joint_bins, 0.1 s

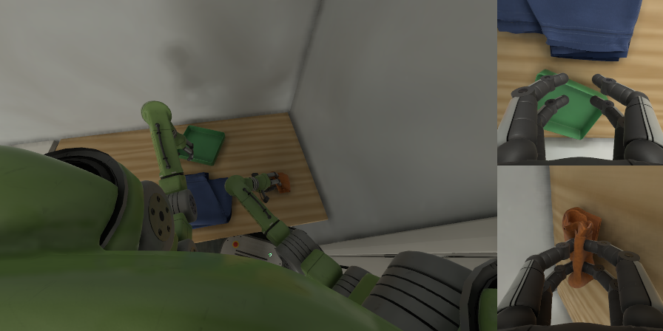R joints -54 -7 40 50 86 123 62, 439 -30 43, 50 -63 -59, -37 47 -80, 3, tips 19 -9 147, 18 10 142, -18 7 144, -18 -12 146. L joints 33 -22 73 64 63 -152 -35, 403 406 157, 0 0 -100, -41 91 1, 32, tips 18 24 147, 18 -24 146, -18 -24 146, -18 24 146. Torso joints 745. Base. Camera 95 19 794, 46 12 -88, 26 -97 0

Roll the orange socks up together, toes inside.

128 128 128 128 128 128 128 0 128 119 133 128 137 134 128 138 134 128 118 134 128 128 128 128 128 128 128 89 128 132 128 128 124 128 128 124 128 128 133 128 128 128 128 128
